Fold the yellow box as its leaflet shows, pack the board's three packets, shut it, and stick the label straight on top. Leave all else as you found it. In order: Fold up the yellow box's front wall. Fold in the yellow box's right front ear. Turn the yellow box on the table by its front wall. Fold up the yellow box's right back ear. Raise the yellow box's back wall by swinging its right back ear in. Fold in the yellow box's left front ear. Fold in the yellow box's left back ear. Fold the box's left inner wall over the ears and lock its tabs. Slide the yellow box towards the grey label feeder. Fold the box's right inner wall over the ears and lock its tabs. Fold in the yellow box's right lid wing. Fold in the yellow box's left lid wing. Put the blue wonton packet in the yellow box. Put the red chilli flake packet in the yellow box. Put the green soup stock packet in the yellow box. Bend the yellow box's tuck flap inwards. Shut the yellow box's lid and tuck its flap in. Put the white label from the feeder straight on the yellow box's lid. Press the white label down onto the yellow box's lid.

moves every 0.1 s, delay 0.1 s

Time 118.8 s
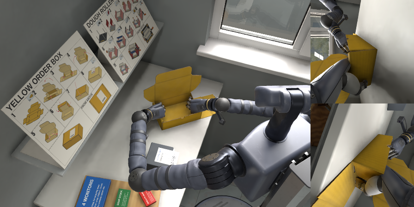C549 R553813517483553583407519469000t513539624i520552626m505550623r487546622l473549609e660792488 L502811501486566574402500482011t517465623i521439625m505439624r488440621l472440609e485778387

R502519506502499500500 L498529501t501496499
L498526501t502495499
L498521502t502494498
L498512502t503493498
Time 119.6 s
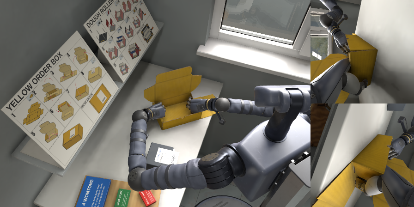C549 R553813517483553583407519468000t513539624i520552626m505550623r487546621l473549609e661792488 L502811501485567573402499482010t518464622i521439625m505439624r488440621l472440609e485778387

Lt500493498
L499506502t497502501i500502501m499502501r500504500l500504500e500499497
L499503502t496505502m499503501l500505500
L499500502t496505501i500504500m500504500r500505500l500505500
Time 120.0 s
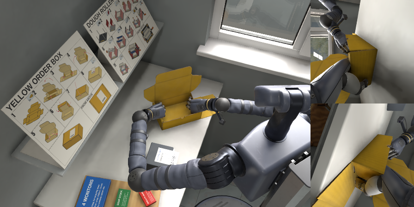C549 R553813517483553583407519468000t513539624i520552626m505550623r487546621l473549609e661792488 L502811501485566574402498482010t519465623i521439625m504440625r488441621l472441609e485778386

Lt498504501i500506500m500505500r500505500l500504500
Lm500505500r500505500
Li499500499m500505500
Lt500496499i499504498m500501499r500502500l500501500
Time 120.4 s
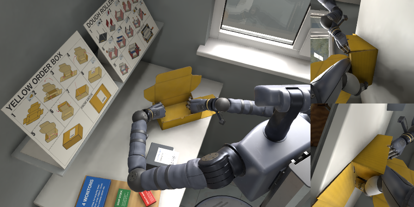C549 R553813517482553583407519468000t513539624i520552626m505550623r487546621l473549609e661792488 L502810501486565575402498482011t515470624i522443626m504445626r488447622l472447609e485777386

Lt501485496i499509497m500503498r500502499
Lt502474490i499515494m501505496r501504498
L497505503t503470486i499518492m501508495r501505498
L498507503t502478491i499514494m501506497r501504498
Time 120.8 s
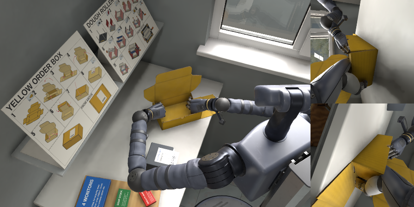C549 R553813517483553583407519468000t513539624i520552626m505550623r487546621l473549609e661792488 L502810501486565575402498482005t516465623i521445625m504446625r487448622l472448609e485777386

L498508502t500493498i499504498m500502499r500501500
L498508502t500502500i498499500m499499500r500499500l500499500
Lt500503500i499498500m499497500r500498500l500497500
Lt500504500i500497500m500496500r500496500l500496500
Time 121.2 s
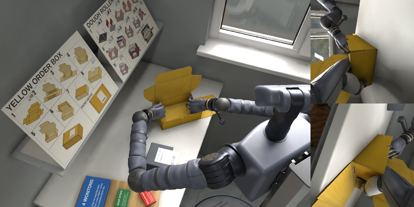C549 R553813517483553583407519468000t513539624i520552626m505550623r487546621l473549609e661792488 L502810501485564575402498482006t515465623i521444625m504445625r488447622l472448609e485778385

hold
Li500498500
Lt500499500i500498500m500499500r500499500l500498500
Lt500499501i500497500m500496500r500493500l500494500
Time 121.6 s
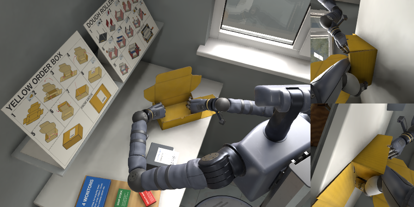C549 R553813517483553583407519468000t513539624i520552626m505550623r487546621l473549609e661792488 L502811501485565574402499482013t515469623i521441625m504442625r488443622l472444609e485778386

Ll500493500
Lt500500501l500493500
hold
L498507503
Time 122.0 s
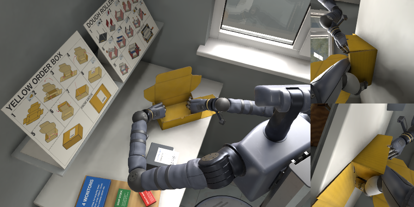C549 R553813517483553583407519468000t513539624i520552626m505550623r487546621l473549609e661792488 L502811501485565574402498482015t515468624i521438625m504438625r488437622l473436609e485777386

L498511503
L498516503
L498520502
L497525502
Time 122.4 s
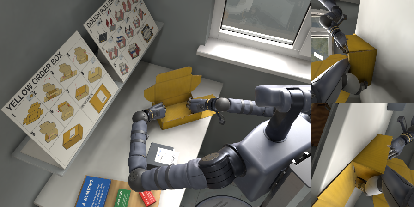C549 R553813517483553583407519469000t513539624i520552626m505550623r487546622l473549609e660792488 L502811501486566574402499482016t515468624i521438625m504438625r488437622l473435609e485778386

L497529502
L497532502
L496532503
L496532503
